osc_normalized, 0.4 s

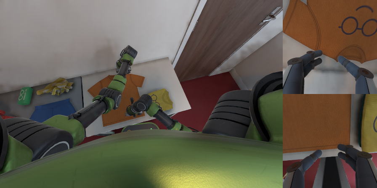R 248 27 73, 0 0 -100, 14 -99 0, 40, tips 0 -29 146, 12 28 146, -12 28 146. L 612 79 73, 5 1 -100, -14 99 0, 39, tips 0 29 145, 12 -27 146, -12 -27 146. Base. Camera 89 -7 861, 36 -4 -93, -12 -99 0

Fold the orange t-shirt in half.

[-0.001, -0.001, -0.133, 0.000, 0.000, 0.000, 0.37, 0.000, 0.000, 0.000, 0.000, 0.000, 0.000, 0.000, 0.000, 0.000, 0.028, 0.002, -0.131, 0.002, 0.018, -0.001, 0.37, 0.000, 0.000, 0.000, 0.000, 0.000, 0.000, 0.000, 0.000, 0.000, 0.000, 0.000, 0.000]
